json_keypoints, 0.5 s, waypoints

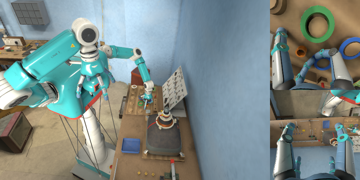R 365 -246 1418, 0 0 -100, 48 88 1, 126, tips 0 -73 123, 72 0 123, 0 72 123, -72 0 123. L 335 436 729, -1 0 -100, -100 -7 1, 5, tips 0 9 111, 89 0 115, 0 -10 111, -90 0 114. Base. Camera 706 -630 1806, -33 70 -63, 91 42 -1
{"right": {"points": [364.2, -246.1, 1538.0, 329.7, -309.7, 1417.6, 399.4, -181.3, 1418.4], "thumb": [0.0, -72.6, 123.2], "index": [72.4, 0.0, 123.3], "middle": [0.0, 72.4, 123.3], "ring": [-72.4, 0.0, 123.3]}, "left": {"points": [335.9, 436.8, 849.4, 322.0, 435.4, 729.5, 347.0, 437.2, 729.2], "thumb": [0.0, 8.8, 111.1], "index": [88.6, 0.0, 114.6], "middle": [0.0, -9.6, 111.1], "ring": [-89.9, 0.0, 114.0]}, "base": [0.0, 0.0, 0.000]}

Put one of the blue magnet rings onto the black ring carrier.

{"right": {"points": [364.3, -245.4, 1537.8, 330.0, -309.2, 1417.4, 399.5, -180.7, 1418.2]}, "left": {"points": [336.0, 437.0, 867.2, 324.2, 436.1, 747.3, 345.0, 437.6, 747.1], "thumb": [0.0, 4.8, 108.3], "index": [81.4, 0.0, 119.3], "middle": [0.0, -4.1, 107.2], "ring": [-86.5, 0.0, 116.5]}, "base": [0.5, 0.0, -0.001]}
